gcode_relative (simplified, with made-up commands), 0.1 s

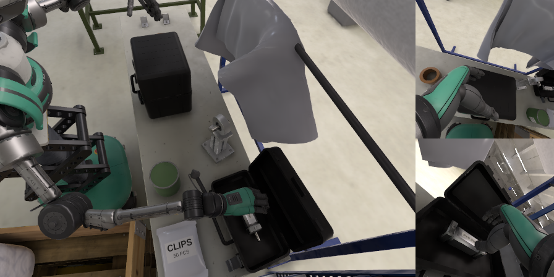R 648 -605 101, 42 -25 -87, 90 -2 43, 58, tips 15 10 124, 21 83 126, 4 83 126, -12 85 122, -27 83 109. L 535 78 359, -7 -75 -66, -88 -27 39, 96, tips 15 12 123, 21 -106 124, 4 -106 125, -13 -107 122, -28 -104 102. Camera 432 -713 807, 22 47 -86, 93 -38 4

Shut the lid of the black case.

T1 G91 G1 X3.9 Y-1.7 Z14.9 A0.1 B-3.6 C-0.5 S47.9
T1 M100 (thumb) 0.1 1.1 0.0
T1 M100 (middle) 0.0 -1.6 -0.3
T1 M100 (ring) 0.0 -6.1 -0.1
